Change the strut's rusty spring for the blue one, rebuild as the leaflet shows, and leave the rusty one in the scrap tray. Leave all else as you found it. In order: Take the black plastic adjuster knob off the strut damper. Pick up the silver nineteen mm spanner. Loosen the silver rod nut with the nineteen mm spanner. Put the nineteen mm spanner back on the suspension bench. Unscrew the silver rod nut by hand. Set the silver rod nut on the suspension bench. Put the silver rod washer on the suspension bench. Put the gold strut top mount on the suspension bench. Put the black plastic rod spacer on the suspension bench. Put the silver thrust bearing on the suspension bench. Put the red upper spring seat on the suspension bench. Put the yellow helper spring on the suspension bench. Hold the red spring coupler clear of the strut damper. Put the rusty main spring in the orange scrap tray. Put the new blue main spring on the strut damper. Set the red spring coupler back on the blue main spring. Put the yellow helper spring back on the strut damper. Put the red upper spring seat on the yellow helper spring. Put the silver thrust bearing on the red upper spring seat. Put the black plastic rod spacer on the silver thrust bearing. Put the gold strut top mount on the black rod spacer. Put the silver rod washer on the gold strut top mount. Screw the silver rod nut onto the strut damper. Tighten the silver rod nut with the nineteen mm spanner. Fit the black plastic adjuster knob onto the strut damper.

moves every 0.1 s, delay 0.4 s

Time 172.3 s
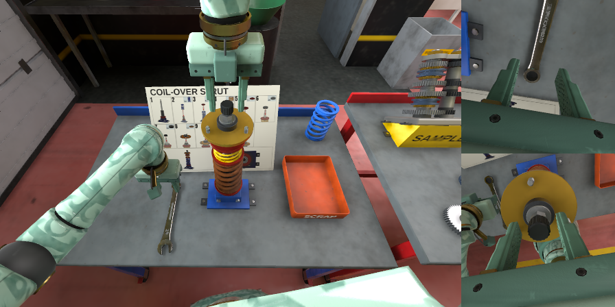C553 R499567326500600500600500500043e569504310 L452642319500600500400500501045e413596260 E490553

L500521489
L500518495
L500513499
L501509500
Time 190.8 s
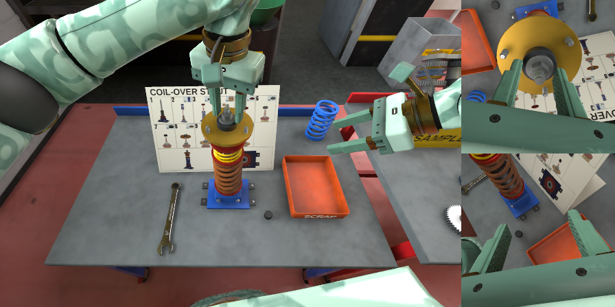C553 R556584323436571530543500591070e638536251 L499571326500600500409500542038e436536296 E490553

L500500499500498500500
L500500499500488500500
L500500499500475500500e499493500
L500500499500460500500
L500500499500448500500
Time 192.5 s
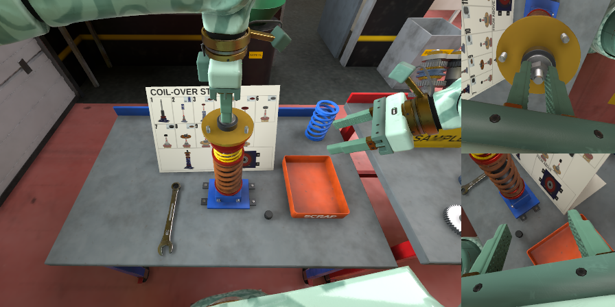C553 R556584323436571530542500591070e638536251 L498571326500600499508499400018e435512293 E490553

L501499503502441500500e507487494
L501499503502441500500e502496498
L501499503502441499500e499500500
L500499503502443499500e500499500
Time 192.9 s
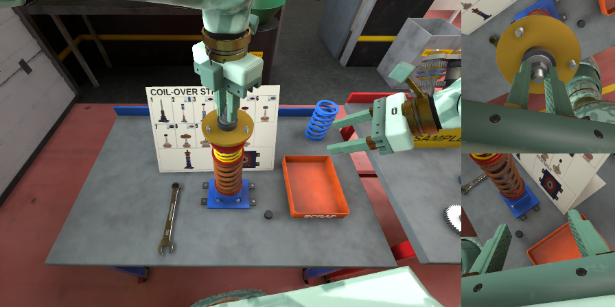C553 R556584323436571530543500591070e638536251 L499571326500600499587500451018e439501289 E490553

L500499504501453500500e500499499
L500499503501466500500e499502501
L500499503502482500500
L500499503501494500511
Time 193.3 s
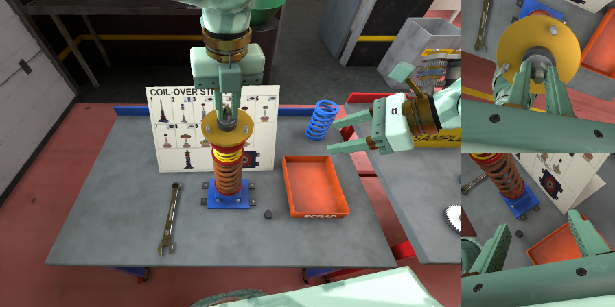C553 R556584323436571530543500591070e638536251 L499571325500600499594501535018e440500288 E490553

hold
L500500502
hold
L500499499501502500500
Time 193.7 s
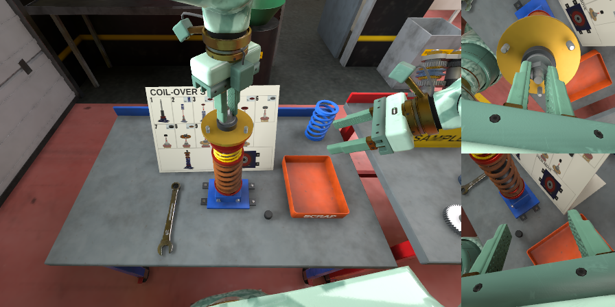C553 R556584323436571530543500591070e638536251 L499571325500600499571501570018e440500288 E490553

L500499499501512500500
L500500499500525500500
L500500499499541500500
L499500499499553501500
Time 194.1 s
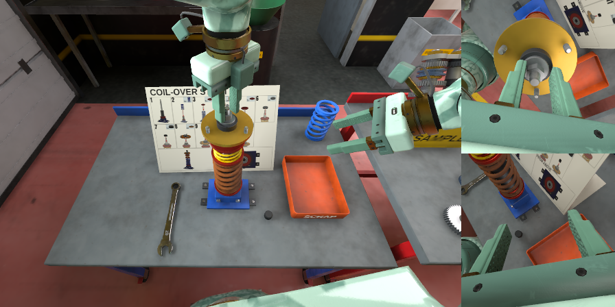C553 R556584323436571530543500591070e638536251 L499571326500600499571501570029e440501288 E490553

L500500499500558501500
L500500499500558500500
L500500500500559500500
L500500500500559501500
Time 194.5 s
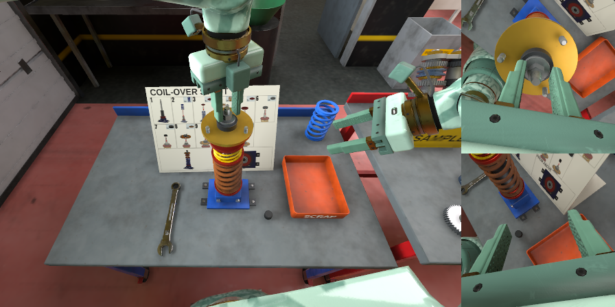C553 R556584323436571530543500591070e638536251 L499571326500600499591500541029e438504290 E490553

L500500499499559501500
L500500499499559501500
L500500499500559500500
L500500499500559500500e501525504
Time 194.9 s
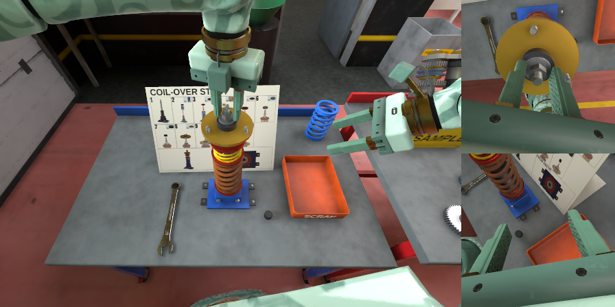C553 R556584323436571530543500591070e638536251 L499571326500600500590500457029e435514293 E490553

L499500499500559500500
L500500499500558501500
L500500499500558501500
L500500499500559500500e507523502
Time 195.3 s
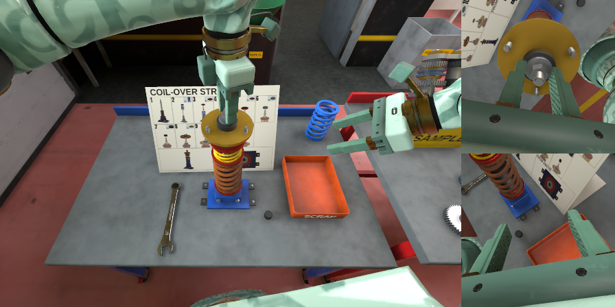C553 R556584323436571530543500591070e638536251 L499571326500600500526500403029e434523295 E490553

L500500500500559500500
L500500500500559500500e503508500
L500500499500559501500e501499500
L500500499500559501500e500498500
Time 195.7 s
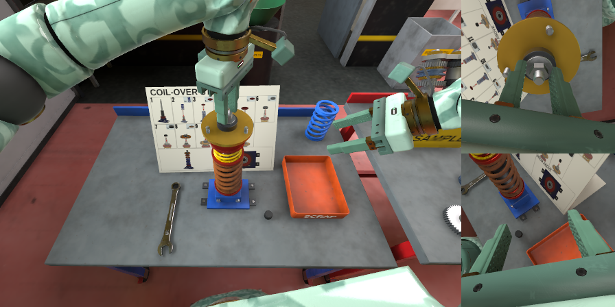C553 R556584323436571530543500591070e638536251 L498571326500600500434500425029e436535296 E490553

L500500500500559500500e500500500
L500499500500559500500e499499500
L499499499500559500500e499500500
L500499499500557500500e500499500
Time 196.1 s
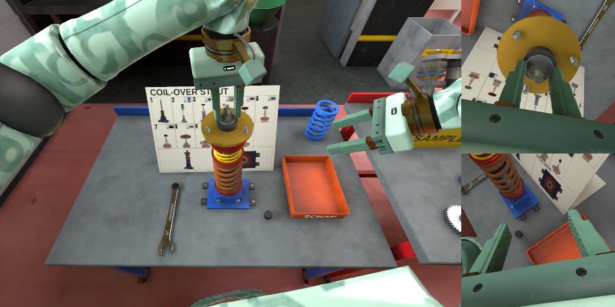C553 R556584323436571530543500591070e638536251 L498571326500600500400500491029e437538296 E490553

L500499500499547500500
L500500500500534500500e499499500
L500500500500518500500
L500499500500506500500
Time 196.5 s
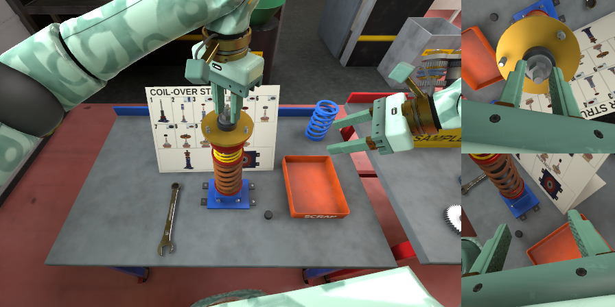C553 R556584323436571530543500591070e638536251 L498571326500600500429500571029e437537297 E490553

L500499499
L500500499
hold
hold
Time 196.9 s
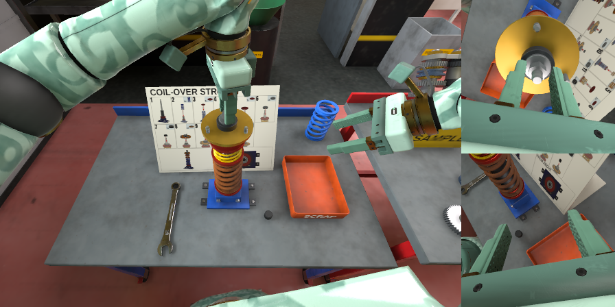C553 R556584323436571530543500591070e638536251 L498571326500600500474500597029e437537296 E490553

L500499499500500500471
hold
hold
hold
L499500501500493500500
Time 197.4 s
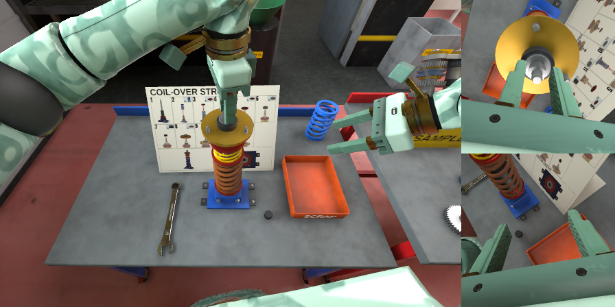C553 R556584323436571530543500591070e638536251 L498571326500600500475500597029e437537296 E490553

L499500501501482500500
L499500501501467500500
L499499501500453500500
L499499500500443500500
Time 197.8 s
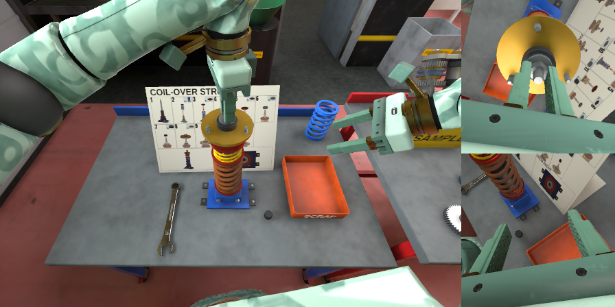C553 R556584323436571530543500591070e638536251 L499571326500600499474501597018e437537297 E490553

L499499500501441500500
L499499500501440500500
L500499500500441500500
L500499500500441500500
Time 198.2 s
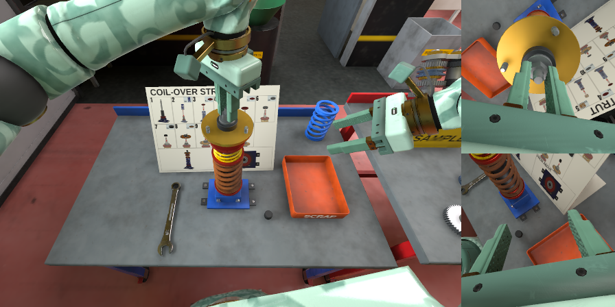C553 R556584323436571530543500591070e638536251 L499571326500600499428501569018e436532296 E490553

L500499500500441500500
L500499500500441500500
L501499500501441500500
L501499500501441500500
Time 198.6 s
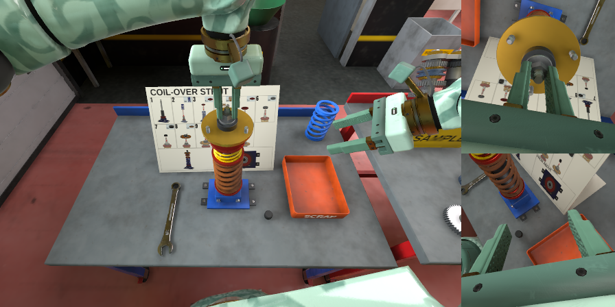C553 R556584323436571530543500591070e638536251 L499571326500600500401500488018e434522295 E490553

L501499500501441500500
L501499501501441500500
L502499501501441500500e511476490
L502499501501441500500
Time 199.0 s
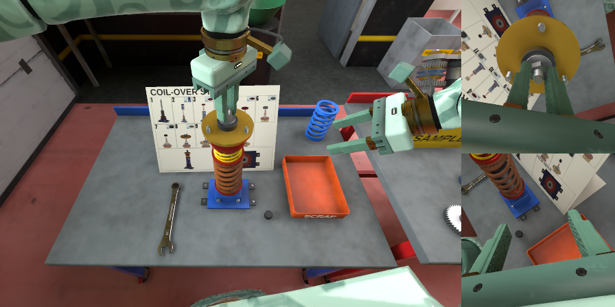C553 R556584323436571530543500591070e638536251 L498571326500600500445500416018e435513293 E490553

L502499502501441499500e507487494
L502499502501441499500e502496498
L501499503501441500500e501500500
L501499503502441500500e499502501
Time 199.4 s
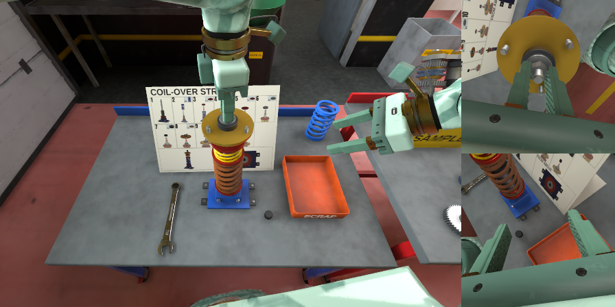C553 R556584323436571530543500591070e638536251 L498571326500600499529499404018e438503290 E490553

L501499503502441500500e499502501
L501499503502441499500e501499500
L501499503502441499500e500498499
L500499503502447500500e499502501
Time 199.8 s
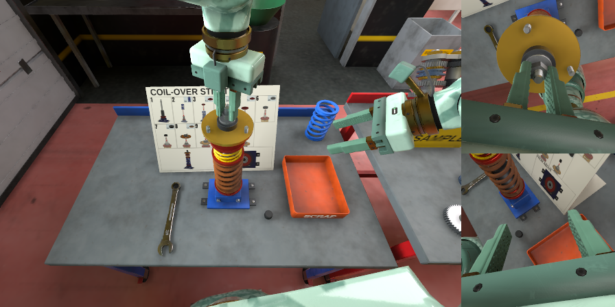C553 R556584323436571530543500591070e638536251 L498571326499600498592500460018e440500288 E490553

L500499503501459500500
L500499503501474500500
L500499503502488500500
L500499503501497500511
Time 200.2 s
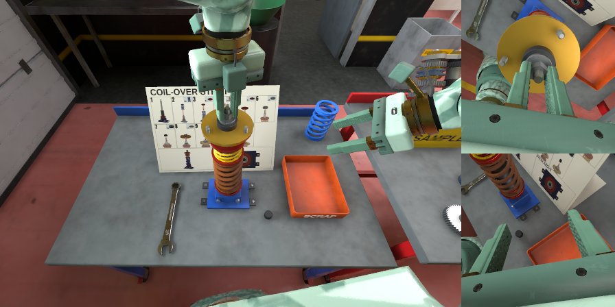C553 R556584323436571530543500591070e638536251 L499571326499600499590501544018e440500288 E490553

hold
hold
L500500499501501500500
L500500499501507500500
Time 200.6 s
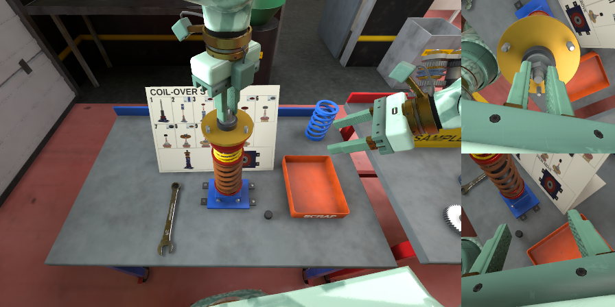C553 R556584323436571530543500591070e638536251 L499570326500600499571501571021e441499288 E490553

L500500500500519500500
L500500499500533500500
L500500499500547500500
L499500499499556501500
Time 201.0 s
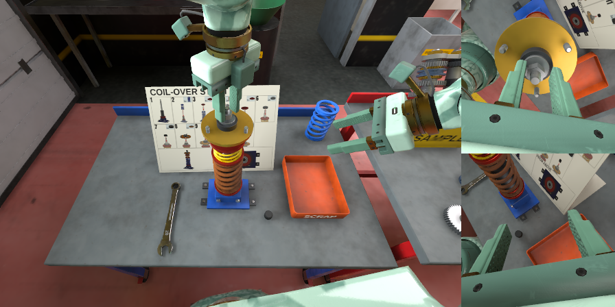C553 R556584323436571530543500591070e638536251 L499570326500600500572501570029e441499287 E490553

L500500499499559501500
L500500499500559500500
L500500499500559500500
L500500499500559501500
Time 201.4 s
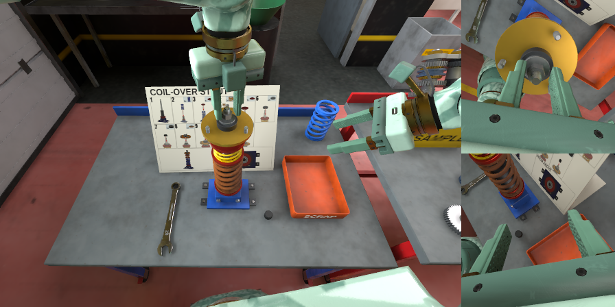C553 R556584323436571530543500591070e638536251 L499570326500600500599500511029e437506291 E490553

L500500500500559501500
L500500499499559501500
L499500499499559500500
L500500499500559500500
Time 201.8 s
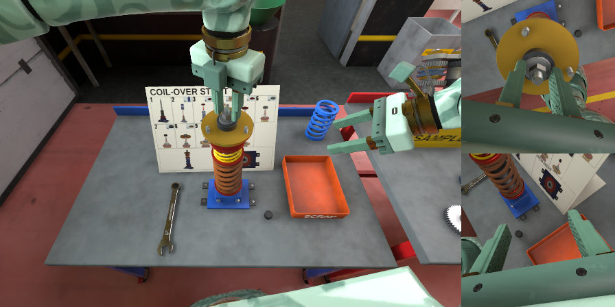C553 R556584323436571530543500591070e638536251 L499570326500600500572500431029e435516294 E490553

L500500499500559500500
L500500499500558501500e505524503
L500500500500559501500
L500500500500559500500
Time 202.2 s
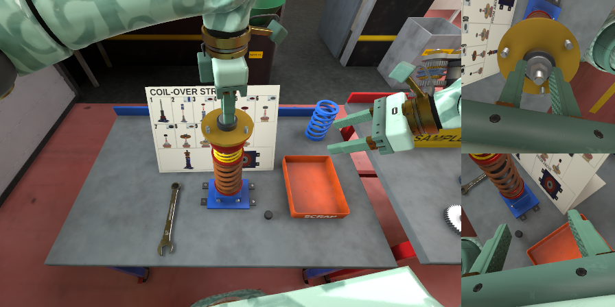C553 R556584323436571530543500591070e638536251 L498570326500600500504499400029e434523295 E490553

L500500499500558500500
L500500499500559500500e503507500
L500499499500559500500e501501500
L500499500500559501500e501497500
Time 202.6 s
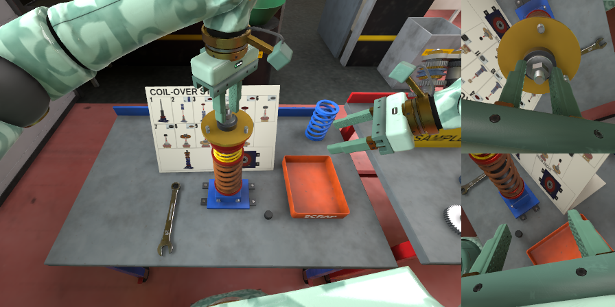C553 R556584323436571530543500591070e638536251 L499570326500600500426500433029e436533296 E490553

L500500500500559500500e501500500
L500499500500559500500e500500500
L499500499500559500500e499501500
L500500499500553500500e500499500
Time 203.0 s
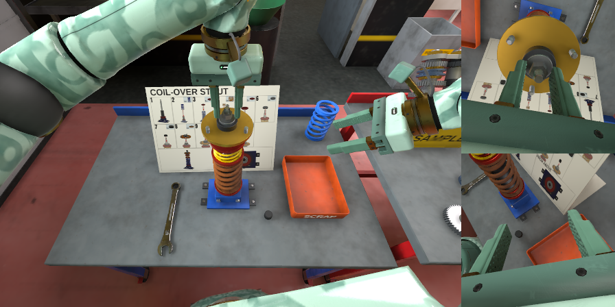C553 R556584323436571530543500591070e638536251 L498570326500600499401500513029e437537297 E490553

L500499500500542500500
L500499500500527500500e501502500
hold
L500500500500502500500
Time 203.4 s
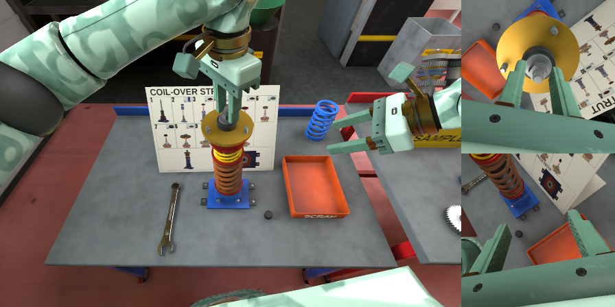C553 R556584323436571530543500591070e638536251 L498571326500600500452500588029e437537296 E490553

hold
hold
L500499499500500500471
hold
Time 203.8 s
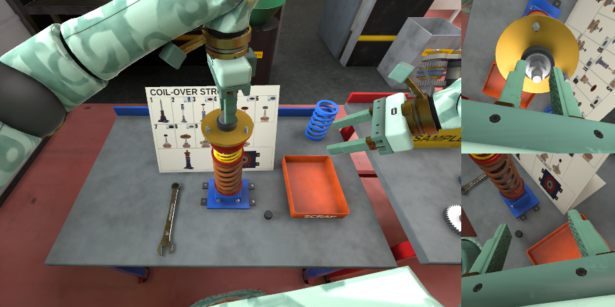C553 R556584323436571530543500591070e638536251 L499571326500600500475500597029e437537296 E490553

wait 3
L499500500
hold
hold
L499500501500493500500
L499500501501482500500
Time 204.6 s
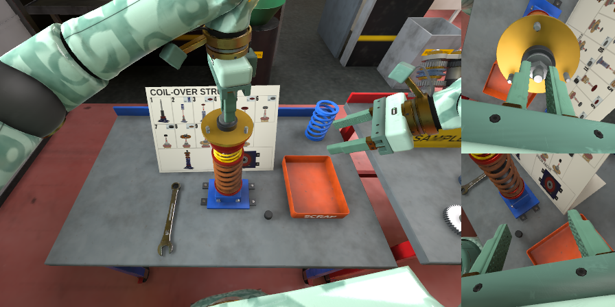C553 R556584323436571530543500591070e638536251 L499570326500600499475501597018e438537297 E490553

L499500500501467500500
L499500500500452500500
L499500500500443500500
L499500500500441500500
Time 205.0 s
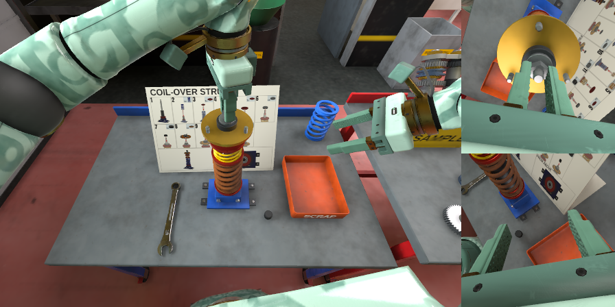C553 R556584323436571530543500591070e638536251 L499570326500600499468501595018e437537297 E490553

L499500500500441500500
L499500499500441500500
L500500499500441500500
L500500499500441500500
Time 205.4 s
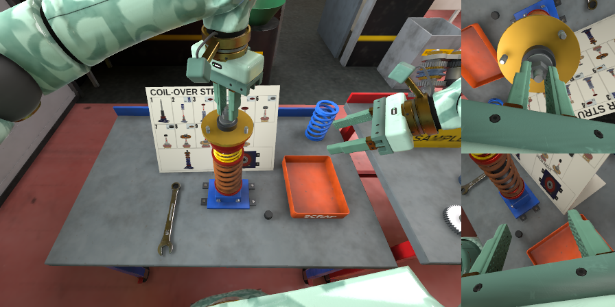C553 R556584323436571530543500591070e638536251 L499570326501600500414501551018e435530296 E490553

L501500499500441500500
L501500499500441500500
L501500500500441500500
L502500500501441500500
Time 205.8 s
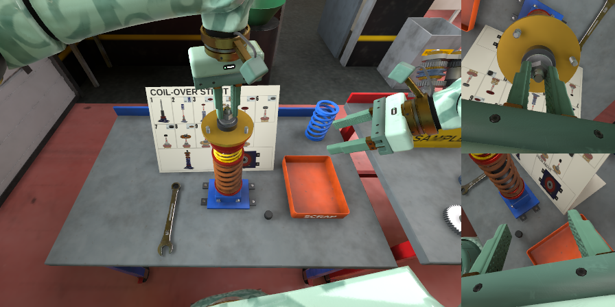C553 R556584323436571530543500591070e638536251 L498570326501600500406500467018e434520295 E490553

L502500500501441500500
L502500501501441500500
L502500501501441499500e511478491
L502500502501441499500e509484493
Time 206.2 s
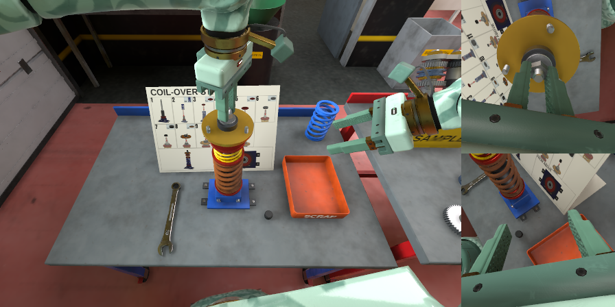C553 R556584323436571530543500591070e638536251 L498570326500600500475500403018e436509292 E490553

L502500502501442499500e505493497
L502500503501441499500e501500500
L502500503501441499500e500502501
L502500504502441500500e500501500
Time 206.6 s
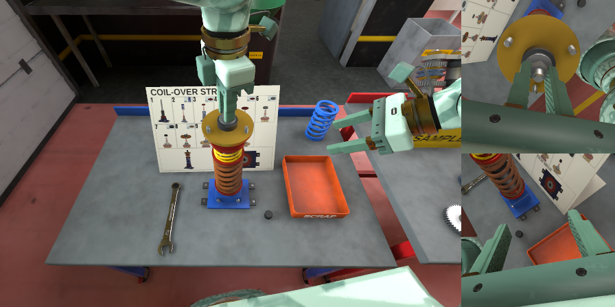C553 R556584323436571530543500591070e638536251 L498570326500600499558500419018e440500288 E490553

L501500504502441500500e499501500
L501500504502441499500e501499500
L500500504502447500500e501498499
L500500504502459500500e498501500
